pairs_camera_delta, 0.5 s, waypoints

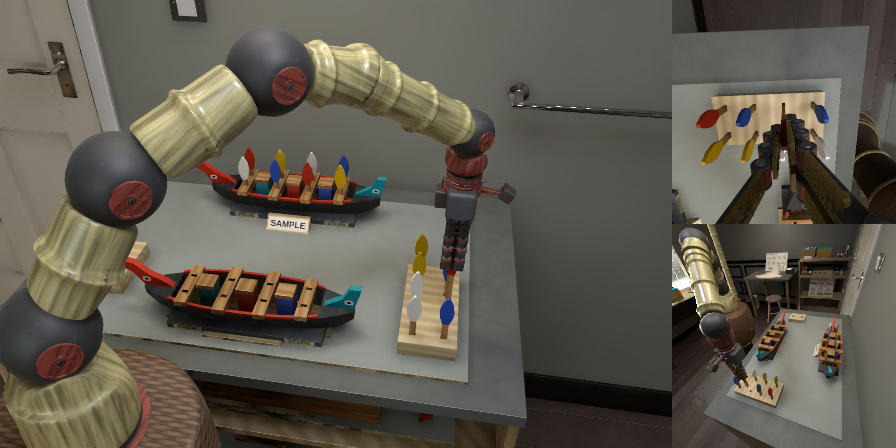R 229 70 1196, 0 81 58, -18 58 -80, 6. Base. Camera 966, -1 -81 -59

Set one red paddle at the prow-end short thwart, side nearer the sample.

position x=-27 y=-66 z=-43 grip=-5
